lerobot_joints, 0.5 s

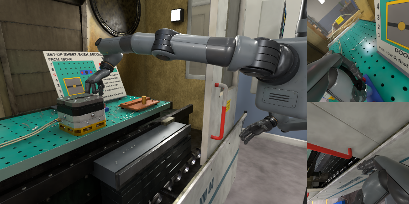R joints -46 26 -7 117 -88 68 -169, 214 -80 840, -37 92 -8, 78 27 -56, 96, tips 17 -13 122, 29 106 123, 6 107 125, -18 107 121. L joints 88 61 -97 31 -105 90 -88, 640 562 1029, 0 1 -100, 27 -96 -1, 25, tips 17 -25 124, 25 -66 125, 6 -67 125, -13 -40 65. Torso joints 647. Base. Camera -202 789 1216, 81 -53 -25, -55 -83 -1
{"right_j1.pos": -46.0, "right_j2.pos": 26.4, "right_j3.pos": -7.1, "right_j4.pos": 117.2, "right_j5.pos": -88.1, "right_j6.pos": 67.9, "right_j7.pos": -169.0, "right_grip.pos": 100, "right_thumb_x.pos": 16.9, "right_thumb_y.pos": -12.7, "right_thumb_z.pos": 121.9, "right_index_x.pos": 29.1, "right_index_y.pos": 106.1, "right_index_z.pos": 123.5, "right_middle_x.pos": 5.6, "right_middle_y.pos": 107.1, "right_middle_z.pos": 124.6, "right_ring_x.pos": -18.0, "right_ring_y.pos": 106.9, "right_ring_z.pos": 121.0, "left_j1.pos": 88.4, "left_j2.pos": 61.5, "left_j3.pos": -96.6, "left_j4.pos": 31.0, "left_j5.pos": -104.6, "left_j6.pos": 90.5, "left_j7.pos": -88.2, "left_grip.pos": 26, "left_thumb_x.pos": 16.9, "left_thumb_y.pos": -25.3, "left_thumb_z.pos": 123.5, "left_index_x.pos": 25.3, "left_index_y.pos": -66.4, "left_index_z.pos": 124.6, "left_middle_x.pos": 5.6, "left_middle_y.pos": -67.4, "left_middle_z.pos": 124.8, "left_ring_x.pos": -13.1, "left_ring_y.pos": -40.0, "left_ring_z.pos": 65.3, "t1.pos": 647.4, "forward.pos": 0.0, "left.pos": 0.0, "turn_left.pos": 0.0}

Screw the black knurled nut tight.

{"right_j1.pos": -46.1, "right_j2.pos": 26.4, "right_j3.pos": -7.1, "right_j4.pos": 117.3, "right_j5.pos": -88.2, "right_j6.pos": 67.9, "right_j7.pos": -169.0, "right_grip.pos": 100, "right_thumb_x.pos": 16.8, "right_thumb_y.pos": -12.7, "right_thumb_z.pos": 121.9, "right_index_x.pos": 29.1, "right_index_y.pos": 105.9, "right_index_z.pos": 123.5, "right_middle_x.pos": 5.6, "right_middle_y.pos": 107.0, "right_middle_z.pos": 124.6, "right_ring_x.pos": -18.0, "right_ring_y.pos": 106.8, "right_ring_z.pos": 121.1, "left_j1.pos": 89.1, "left_j2.pos": 68.3, "left_j3.pos": -96.5, "left_j4.pos": 42.3, "left_j5.pos": -105.1, "left_j6.pos": 85.8, "left_j7.pos": -92.4, "left_grip.pos": 5, "left_thumb_x.pos": 17.9, "left_thumb_y.pos": -42.7, "left_thumb_z.pos": 119.5, "left_index_x.pos": 24.2, "left_index_y.pos": -57.4, "left_index_z.pos": 121.7, "left_middle_x.pos": 5.6, "left_middle_y.pos": -59.3, "left_middle_z.pos": 121.8, "left_ring_x.pos": -13.2, "left_ring_y.pos": -40.7, "left_ring_z.pos": 60.9, "t1.pos": 647.4, "forward.pos": 0.0, "left.pos": 0.0, "turn_left.pos": 0.0}
